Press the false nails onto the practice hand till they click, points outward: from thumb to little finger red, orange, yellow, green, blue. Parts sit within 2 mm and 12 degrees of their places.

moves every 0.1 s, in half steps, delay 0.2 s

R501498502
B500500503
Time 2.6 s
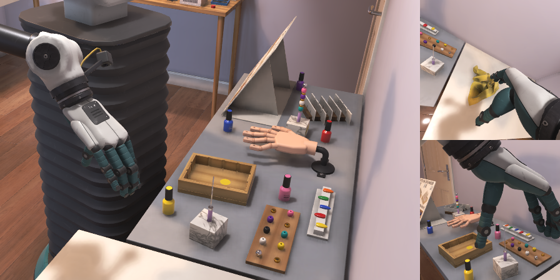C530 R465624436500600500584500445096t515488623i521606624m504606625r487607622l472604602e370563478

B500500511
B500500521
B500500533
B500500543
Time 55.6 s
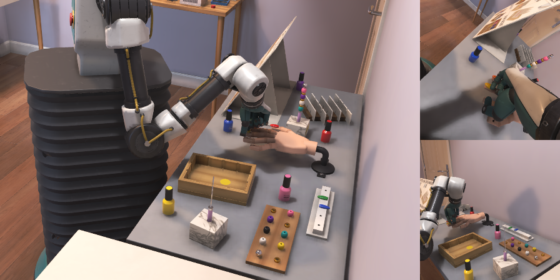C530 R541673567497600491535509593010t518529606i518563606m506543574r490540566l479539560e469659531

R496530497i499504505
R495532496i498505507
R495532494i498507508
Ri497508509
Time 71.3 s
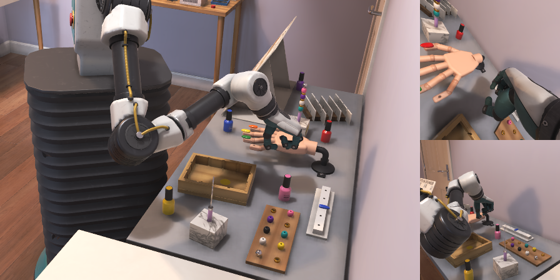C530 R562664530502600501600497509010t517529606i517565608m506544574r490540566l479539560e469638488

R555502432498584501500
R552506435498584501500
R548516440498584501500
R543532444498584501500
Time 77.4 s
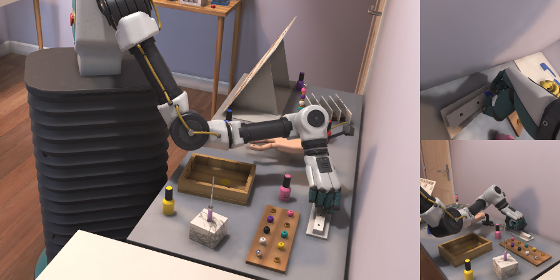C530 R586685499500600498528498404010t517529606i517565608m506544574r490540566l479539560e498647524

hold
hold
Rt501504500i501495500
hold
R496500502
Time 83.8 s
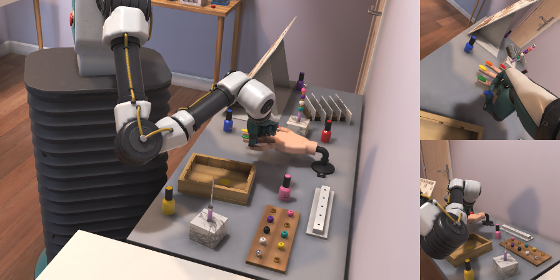C530 R545673553501600503536497593002t518534606i519557608m506544565r490542557l478541552e470641491

R500504500
hold
hold
R499500503
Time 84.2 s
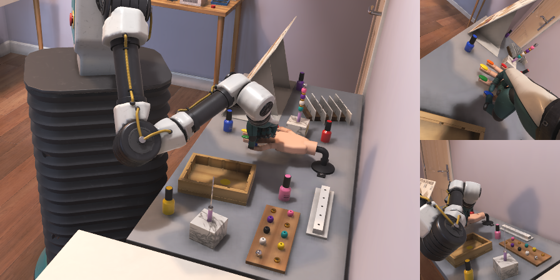C530 R545674553501600503536497593002t518534606i519557608m506544565r490542557l478541552e470641492

hold
hold
R501498502
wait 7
R499498503t500503499i500497499
Rt500501500i500499500
Rt500499500i500501500
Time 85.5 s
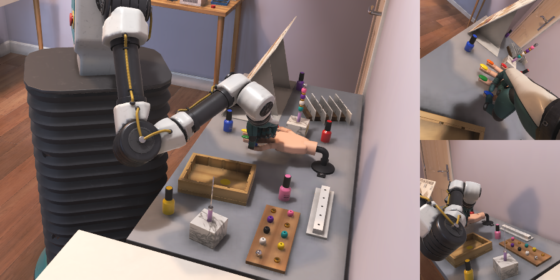C530 R545674553501600503536497593002t518534606i519557608m506544565r490542557l478541552e470641492

Rt500496501i500504500
Rt500494501i499507500m500500501
Rt500496500i499507500m500499505r500499502l501498503
Rm500499507r500497504
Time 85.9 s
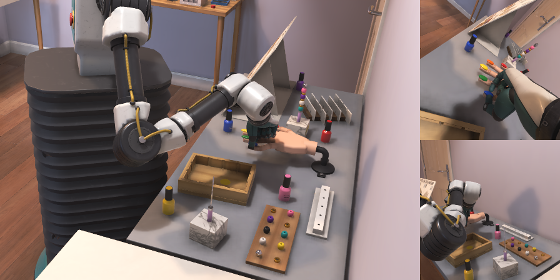C530 R545674553501600503536497593003t518533607i519558608m506544565r490542557l478541552e470641492

Rm500499507r500498506l500498506
Rm500500505
R498494501498500501500r500500504
R499488498496500502500l501500502
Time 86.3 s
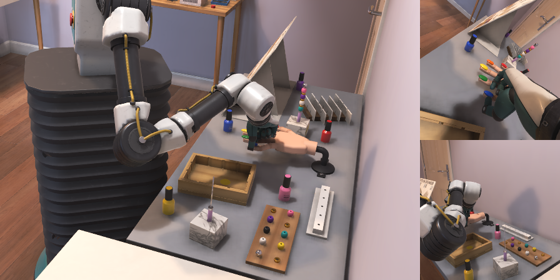C530 R546674553501600503536497593010t518529607i518565608m506543571r490540561l479539555e470641492

R500480496490500503500r500500502
R501478493487500505500m500500501
R502482490485500505500l500500501
R502488490487500505500r500500501
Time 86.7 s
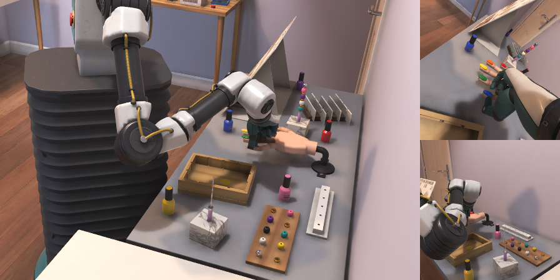C530 R545673552500600500536500593010t518529607i518565608m506543574r490540565l479539559e471641492

R499492494491500505500
hold
hold
R499498503
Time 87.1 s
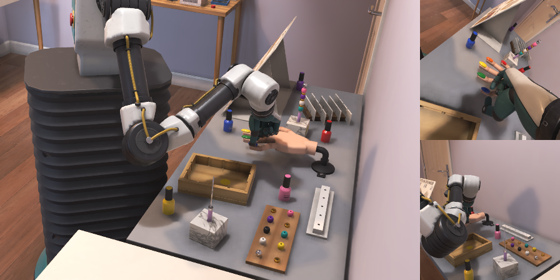C530 R546670550496600491535510593010t518529607i518565608m506543574r490540566l479539560e474643495

hold
R497498499
R495500494
R495502489499500498500
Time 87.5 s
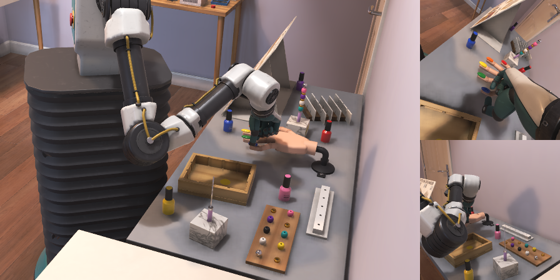C530 R546670550496600491535510593010t518529607i518565608m506543574r490540566l479539560e474643495

R495506489
R496510493
R496516497
R498516501
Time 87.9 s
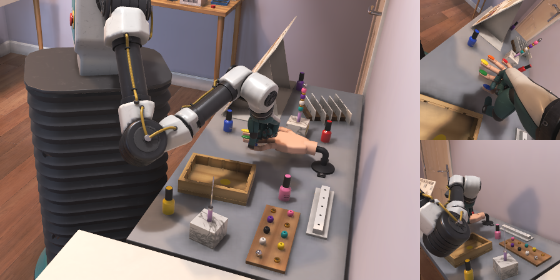C530 R545672548497600491535510593010t518529607i518565608m506543574r490540566l479539560e473640491

R498520501
R497524499
R496530497i499503504
R495532496
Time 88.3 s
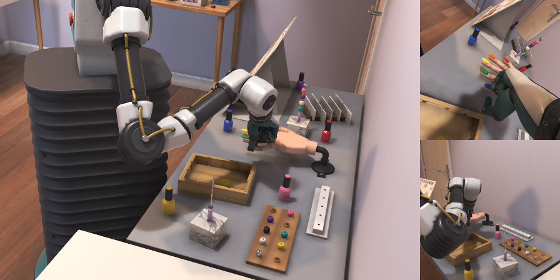C530 R545674548498600492536508593009t518529607i518562604m506543574r490540566l479539560e472641492

R495532494i498506508
R495530494i498507510
R494530492i497509511
Ri497511512
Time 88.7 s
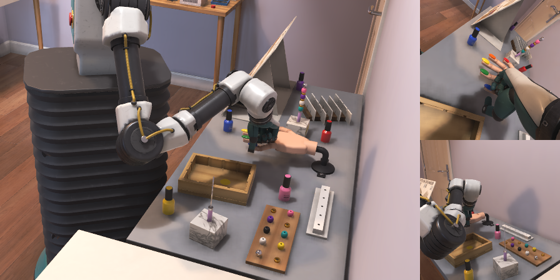C530 R545675549499600493536507593007t518529607i519560601m506543574r490540566l479539560e471642494

Ri497513513
Ri496514513
R494528492t499492500i495523512
R494522492t499490501i495528510
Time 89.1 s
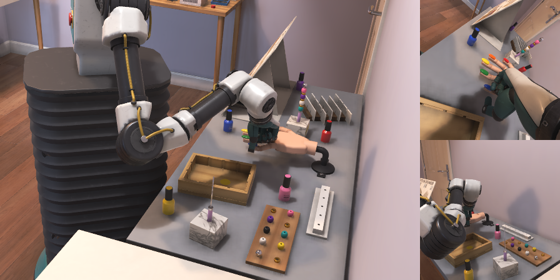C530 R545674549499600494536507593007t518529607i519559602m507543574r490540566l479539560e472642493

R494510492i495530509
R495492496t499496499i495531508
R499472498498500501500t499499499i495528506
R504452498504500498500
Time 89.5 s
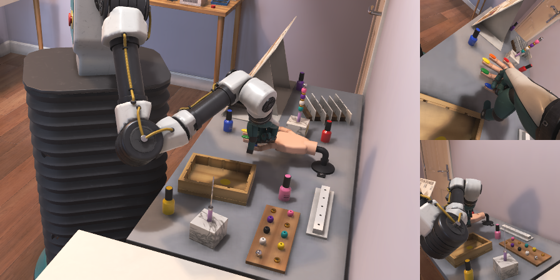C530 R545673548498600493535507593022t517520607i517570605m506543574r490540566l479539560e472641492

R509432495511500495500i502490498
R524428490515500495500i502482497
R537432485513500495500i502483497
R543450487508500498500i501492498
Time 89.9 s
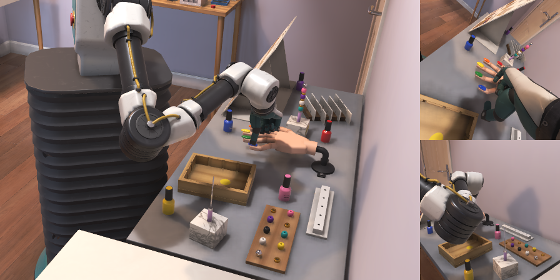C530 R547663547500600498535501594029t516519606i515583609m506543574r490540566l479539560e477621476

R536468491
R521484496
R507492501
hold
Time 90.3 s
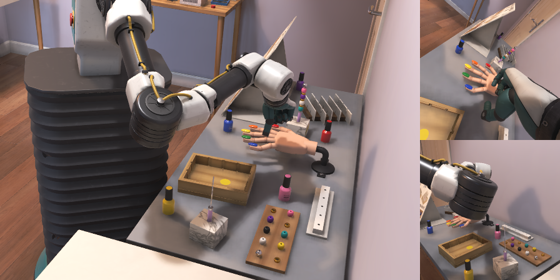C530 R554656544501600502535498594025t516519606i516575607m506543574r490540566l479539560e482614474

hold
hold
hold
hold
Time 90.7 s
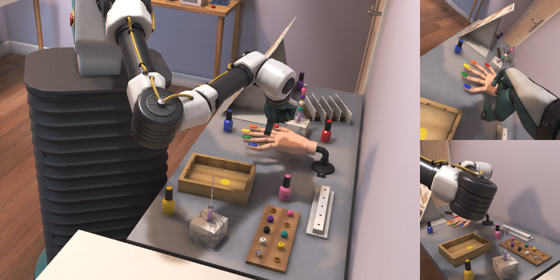C530 R554655544501600502535498594025t516519606i516575607m506543574r490540566l479539560e482615474

hold
hold
hold
hold
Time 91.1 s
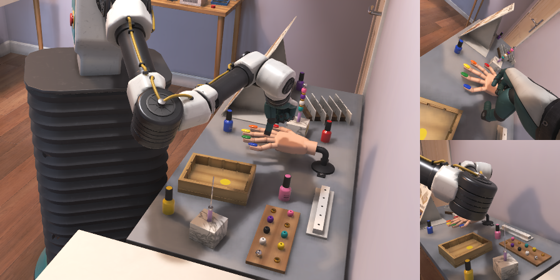C530 R554655544501600502535498594025t516519606i516575607m506543574r490540566l479539560e482615474

hold
hold
hold
hold
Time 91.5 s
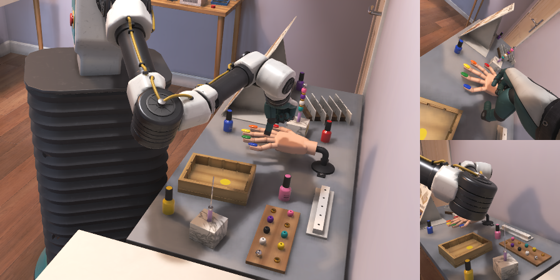C530 R554655544501600502535498594025t516519606i516575607m506543574r490540566l479539560e482615474

done
